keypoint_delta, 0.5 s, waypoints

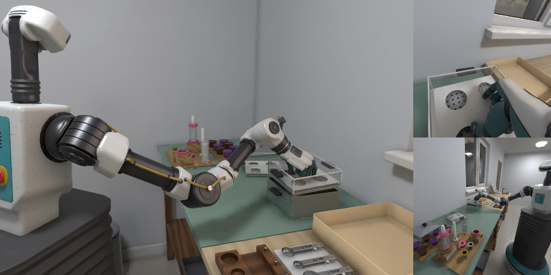R 337 401 1014, 22 90 38, 87 0 -49, 32, tips 15 14 124, 14 78 126, 6 45 62, -10 43 56, -22 42 51. Base. Camera 521, 0 25 97, 100 1 0

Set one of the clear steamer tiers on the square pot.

R502504508506506481480506496t503516498i502484498m500500500r500500500l501499501 B500500500
